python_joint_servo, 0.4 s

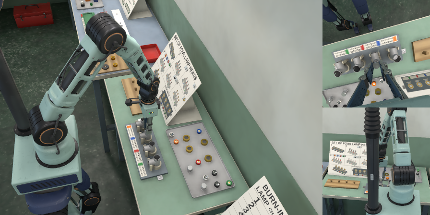R joints -13 35 12 122 -15 26 34, 401 157 105, -1 0 -100, -5 100 0, 22. Torso joints 436. Base. Camera 203 -697 1182, 20 65 -73, 97 -25 4
arm.servo_j([-0.226, 0.605, 0.202, 2.122, -0.265, 0.446, 0.586])
arm.gripper.move(0.022)
torso.move(0.436)
base.move(0.000, 0.000, 0.000)

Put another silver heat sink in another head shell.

arm.servo_j([-0.227, 0.607, 0.201, 2.122, -0.267, 0.442, 0.587])
arm.gripper.move(0.040)
